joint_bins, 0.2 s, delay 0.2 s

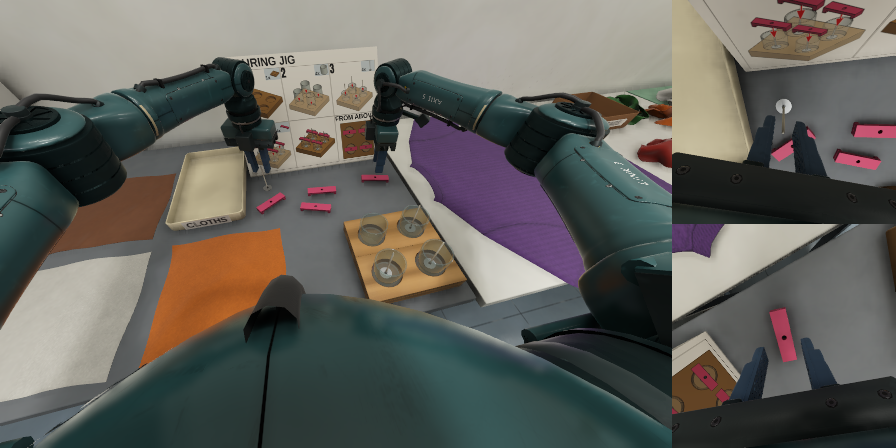R joints 83 31 -83 62 -97 91 -48, 592 -235 63, 0 0 -100, -98 20 0, 40. L joints 91 4 -98 39 96 -86 17, 621 82 76, 0 1 -100, -29 -96 -1, 22. Torso joints 306. Base. Head -12 52. Camera 103 -15 447, 61 -12 -78, -20 -98 0

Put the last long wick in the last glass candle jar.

128 128 128 128 128 128 128 93 128 128 128 127 128 128 127 45 128 128 128 128 128 128
